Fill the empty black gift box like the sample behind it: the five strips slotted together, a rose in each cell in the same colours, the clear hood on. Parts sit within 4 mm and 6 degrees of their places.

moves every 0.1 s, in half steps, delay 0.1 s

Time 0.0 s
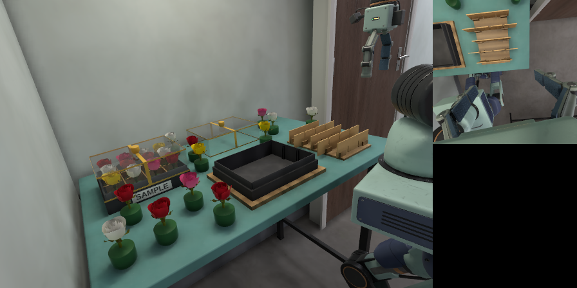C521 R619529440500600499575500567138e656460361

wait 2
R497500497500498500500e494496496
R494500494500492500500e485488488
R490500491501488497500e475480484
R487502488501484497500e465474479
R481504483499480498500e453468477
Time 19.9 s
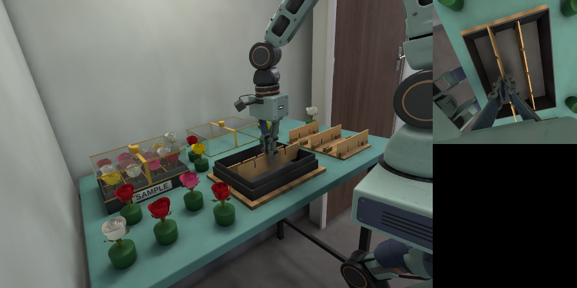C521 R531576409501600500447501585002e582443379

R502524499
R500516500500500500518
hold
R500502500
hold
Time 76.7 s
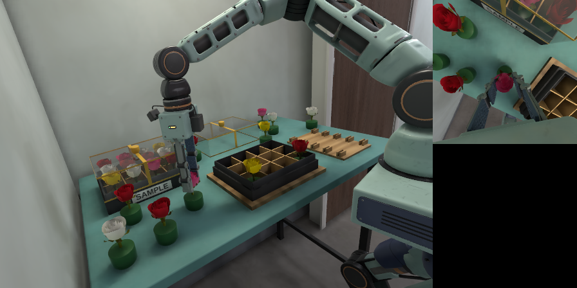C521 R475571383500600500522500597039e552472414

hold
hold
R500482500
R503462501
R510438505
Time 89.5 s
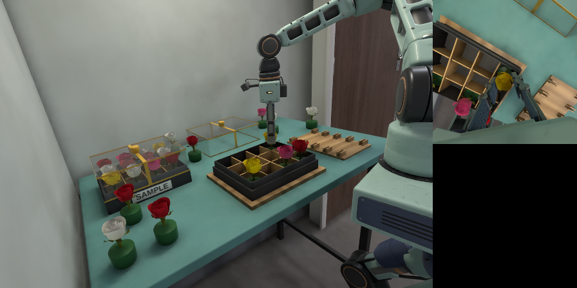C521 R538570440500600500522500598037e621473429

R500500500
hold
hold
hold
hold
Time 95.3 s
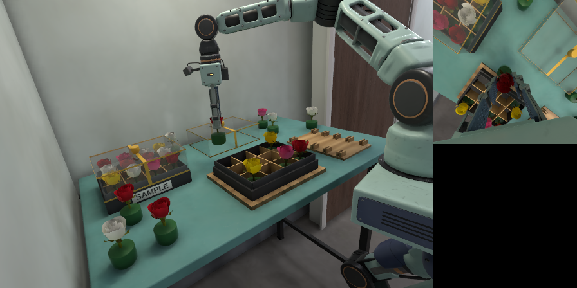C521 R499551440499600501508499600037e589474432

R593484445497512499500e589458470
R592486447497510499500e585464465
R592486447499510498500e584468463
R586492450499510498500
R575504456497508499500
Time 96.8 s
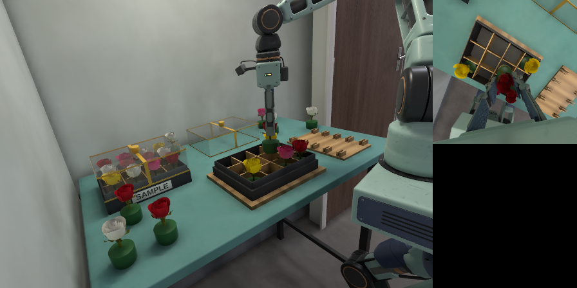C521 R534557420500600500522500598037e618464421

R500554500
R500548500
R500536500
R500524500
R500512500
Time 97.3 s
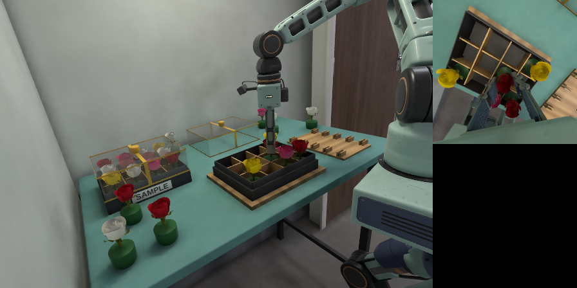C521 R534570420500600500522500598037e615466424

R500504500500502500527
hold
hold
hold
hold
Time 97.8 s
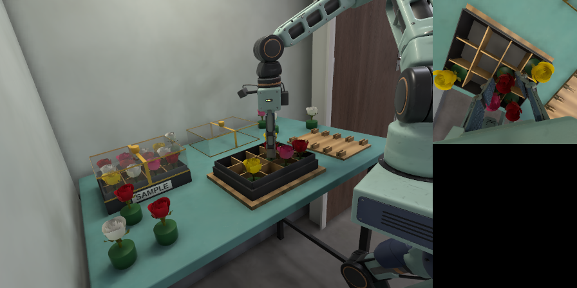C521 R534571420500600500523500597065e614466424

hold
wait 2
R500478500
R500452500e517494489
R497424499e522490484
R490410491
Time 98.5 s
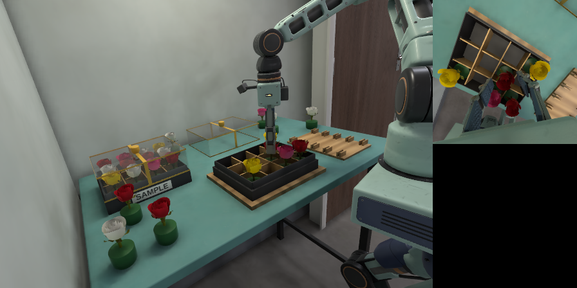C521 R534564419500600500523500597065e618465422

R468418469
R445440448
R427468433
R419488425e412484492
R419500425498498501500
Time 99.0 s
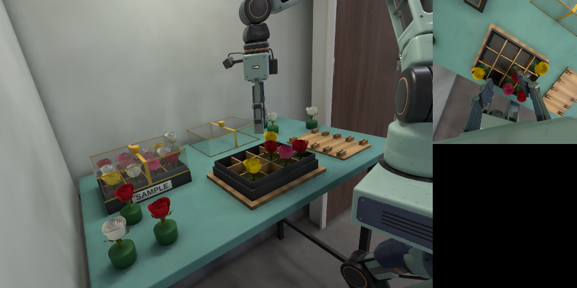C521 R521548408501600501523499597065e603458417

R419504423
R419504423
R419504423e405504486
R419504425e406512487
R419504425498500501500e406516481
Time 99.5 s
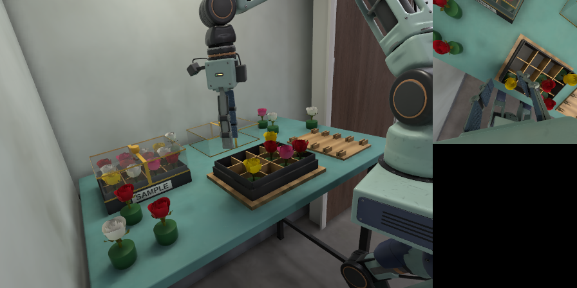C521 R498548388501600500522500598065e577458413

R422504426e408522476
R422504426e411526473
R422504426e412528468
R419506425e412532462
R423512428e415538459
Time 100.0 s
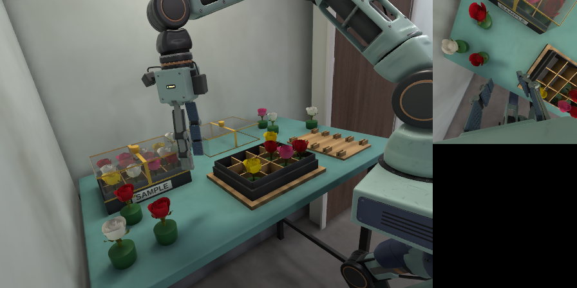C521 R476549368501600500522500598065e551466405

R429520434e424540460
R452530456
R475534477
R492522495
hold
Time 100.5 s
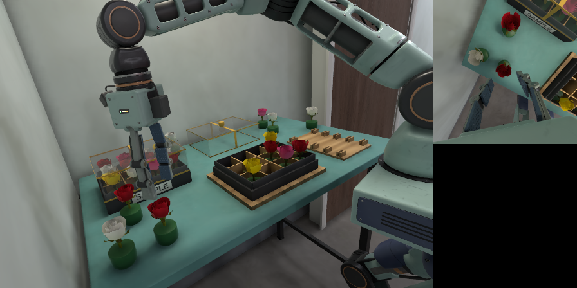C521 R463556355500600500522500598065e538473398

R501500502500500500500
hold
hold
R498520501
R494540502
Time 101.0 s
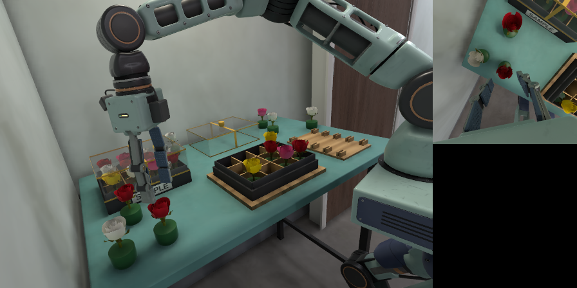C521 R462556356500600500522500598065e538474398

R494554500
R498558501e484522510
R500548500e489520510
R500534500
R500516500
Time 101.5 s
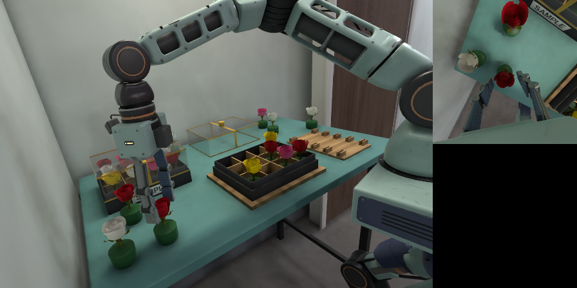C521 R462570356500600500522500598065e534479400

R500506500
hold
R500500500500500500473
hold
hold
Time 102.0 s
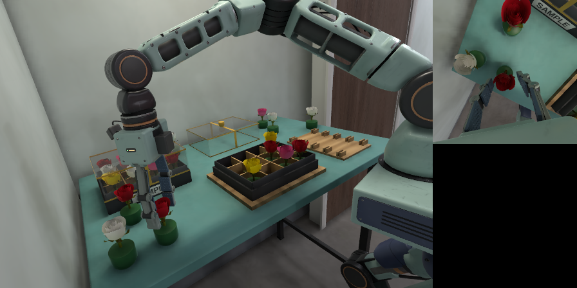C521 R462571356500600500522500598059e534479400

hold
hold
hold
R500500500500500500497
hold
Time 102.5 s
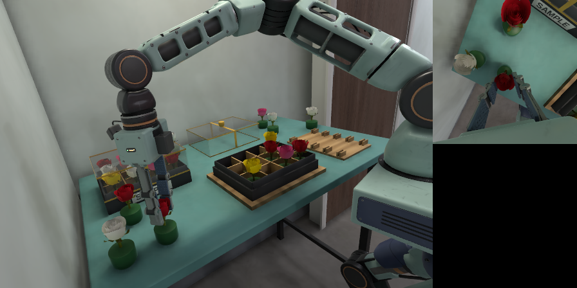C521 R462571356500600500522500598039e534479400

hold
hold
hold
R501482502
R506460506
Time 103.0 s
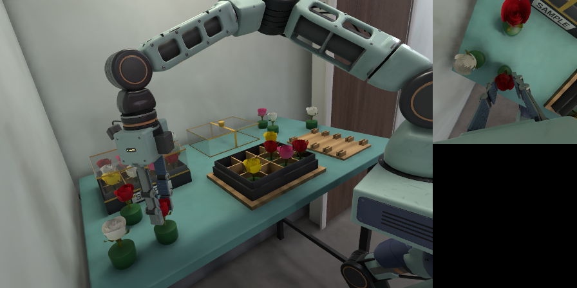C521 R462570356500600500522500598037e535478400

R519438518
R533426533
R549428548e566456529
R562440558500500500500e577458536
R568454569e585458535
